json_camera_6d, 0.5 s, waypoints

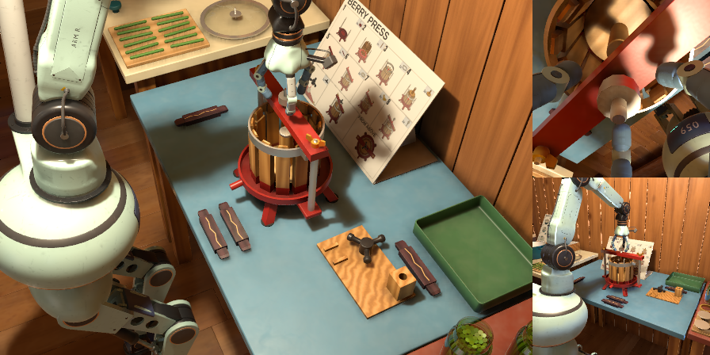R 42 -170 1323, 0 68 73, -78 46 -43, 64, tips 0 -42 146, 34 19 147, -34 20 146. Base. Camera 1136, -1 -68 -73
{"arm": {"position": [0.042, -0.170, 1.323], "rotation": [0.631, 0.568, -0.529, -0.776, 0.465, -0.426], "gripper": 0.064, "thumb": [0.000, -0.042, 0.146], "index": [0.034, 0.019, 0.147], "middle": [-0.034, 0.020, 0.146]}, "base": [0.000, 0.000, 0.000]}

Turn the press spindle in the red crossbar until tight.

{"arm": {"position": [0.036, -0.168, 1.319], "rotation": [0.631, 0.567, -0.529, -0.776, 0.465, -0.426], "gripper": 0.065, "thumb": [0.000, -0.040, 0.146], "index": [0.035, 0.020, 0.147], "middle": [-0.035, 0.020, 0.146]}, "base": [0.000, 0.000, 0.000]}
